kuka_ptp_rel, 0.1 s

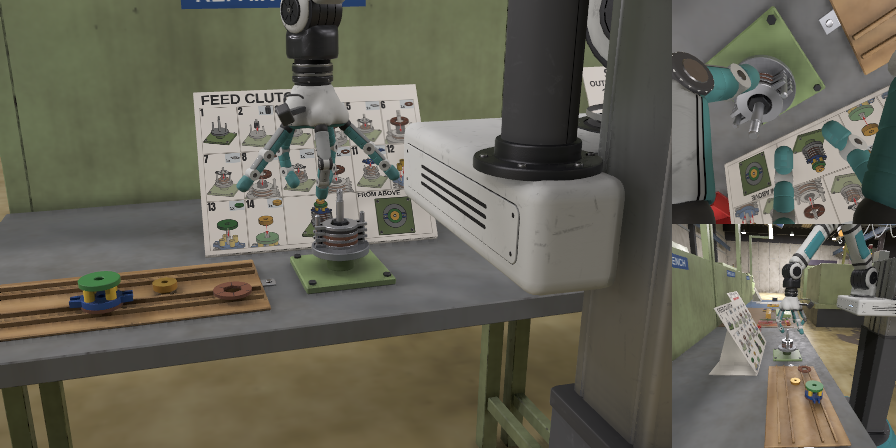R joints -30 29 111 0 40 27, 490 249 154, 0 0 -100, 100 4 0, 69, tips 0 -43 146, 113 -37 129, 25 34 146, -25 35 146, -113 -37 129. Torso joints 755. Base. Camera -495 430 406, 93 -20 -30, -22 -98 -1

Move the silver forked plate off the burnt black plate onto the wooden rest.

PTP_REL {A1 1.51, A2 0.61, A3 0.58, A4 -0.02, A5 -1.19, A6 -1.49}
GRIP(69.3)
